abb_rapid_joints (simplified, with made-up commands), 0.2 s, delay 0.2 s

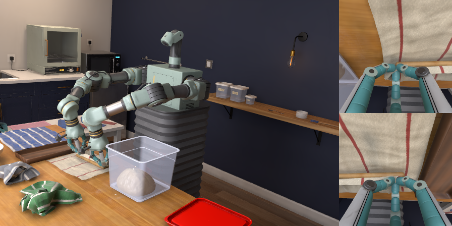R joints 90 5 -117 48 -92 100 -56, 571 -70 935, -27 0 -96, -43 -89 12, 0, tips 0 -9 146, 7 5 145, -5 3 144. L joints 95 10 -126 57 -82 92 -48, 561 115 934, -27 0 -96, 53 -84 -15, 2, tips 0 11 145, 8 -4 144, -7 -3 144. Torso joints 435. Base. Camera 1419 1318 1579, -70 -67 -25, -70 71 9
T_ROB_R: MoveAbsJ [90.3,4.6,-116.5,47.7,-91.9,99.8,-56.4], v10, fine, tool0;
T_ROB_R: g_MoveTo 0.1;
T_ROB_R: Set_thumb [0.0,-9.3,145.5];
T_ROB_R: Set_index [7.2,4.9,144.9];
T_ROB_R: Set_middle [-5.4,3.0,144.2];
T_ROB_L: MoveAbsJ [95.0,10.2,-125.8,57.1,-82.0,91.5,-47.7], v10, fine, tool0;
T_ROB_L: g_MoveTo 1.9;
T_ROB_L: Set_thumb [0.0,10.6,145.1];
T_ROB_L: Set_index [7.6,-3.6,144.2];
T_ROB_L: Set_middle [-7.2,-2.9,144.5];
Set_torso [434.9];
Set_base [0.0,0.0,0.0];

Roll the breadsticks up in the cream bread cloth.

T_ROB_R: MoveAbsJ [89.9,3.6,-117.1,45.5,-91.9,100.8,-57.8], v50, fine, tool0;
T_ROB_R: g_MoveTo 0.0;
T_ROB_R: Set_thumb [0.0,-6.6,144.3];
T_ROB_R: Set_index [4.9,2.6,143.5];
T_ROB_R: Set_middle [-4.1,2.3,143.9];
T_ROB_L: MoveAbsJ [94.6,9.6,-126.0,55.4,-81.9,92.4,-48.9], v40, fine, tool0;
T_ROB_L: g_MoveTo 0.0;
T_ROB_L: Set_thumb [0.0,2.7,141.1];
T_ROB_L: Set_index [-1.6,1.1,139.1];
T_ROB_L: Set_middle [3.7,2.0,138.4];
Set_base [0.1,0.0,0.0];
